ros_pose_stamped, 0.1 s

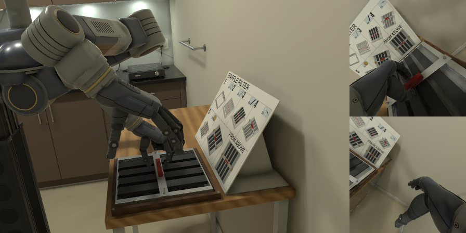R 329 -473 1136, 0 0 -100, 100 0 0, 96, tips 15 -12 123, 21 106 124, 4 106 125, -13 107 122, -28 104 102. L 374 -132 921, 0 1 -100, -99 11 0, 37, tips 15 -21 124, 23 -73 126, 6 -73 126, -10 -40 66, -21 -39 60. Base. Camera 317 -968 1370, 14 93 -34, 98 -17 -7
right_pose: {position: {x: 0.3294, y: -0.4732, z: 1.1362}, orientation: {x: -0.707, y: -0.707, z: 0.001, w: 0.001}}
right_gripper: {position: 0.0960}
right_thumb: {thumb_x: 0.0150, thumb_y: -0.0121, thumb_z: 0.1231}
right_index: {index_x: 0.0211, index_y: 0.1057, index_z: 0.1242}
right_middle: {middle_x: 0.0040, middle_y: 0.1063, middle_z: 0.1253}
right_ring: {ring_x: -0.0125, ring_y: 0.1067, ring_z: 0.1216}
right_little: {little_x: -0.0281, little_y: 0.1044, little_z: 0.1022}
left_pose: {position: {x: 0.3743, y: -0.1315, z: 0.9213}, orientation: {x: -0.666, y: 0.745, z: 0.003, w: 0.006}}
left_gripper: {position: 0.0372}
left_thumb: {thumb_x: 0.0150, thumb_y: -0.0206, thumb_z: 0.1244}
left_index: {index_x: 0.0234, index_y: -0.0727, index_z: 0.1257}
left_middle: {middle_x: 0.0062, middle_y: -0.0728, middle_z: 0.1255}
left_ring: {ring_x: -0.0097, ring_y: -0.0403, ring_z: 0.0660}
left_little: {little_x: -0.0207, little_y: -0.0389, little_z: 0.0595}
base: {forward: 0.0000, left: 0.0000, turn_left: 0.000}

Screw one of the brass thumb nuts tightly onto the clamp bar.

right_pose: {position: {x: 0.3294, y: -0.4727, z: 1.1363}, orientation: {x: -0.707, y: -0.707, z: 0.001, w: 0.001}}
right_thumb: {thumb_x: 0.0149, thumb_y: -0.0120, thumb_z: 0.1231}
left_pose: {position: {x: 0.3783, y: -0.0978, z: 0.9337}, orientation: {x: -0.660, y: 0.751, z: 0.004, w: 0.006}}
left_gripper: {position: 0.0378}
left_thumb: {thumb_x: 0.0153, thumb_y: -0.0198, thumb_z: 0.1250}
left_index: {index_x: 0.0235, index_y: -0.0726, index_z: 0.1257}
left_middle: {middle_x: 0.0063, middle_y: -0.0727, middle_z: 0.1254}
left_ring: {ring_x: -0.0097, ring_y: -0.0402, ring_z: 0.0658}
left_little: {little_x: -0.0204, little_y: -0.0389, little_z: 0.0597}
base: {forward: 0.0000, left: 0.0001, turn_left: 0.000}
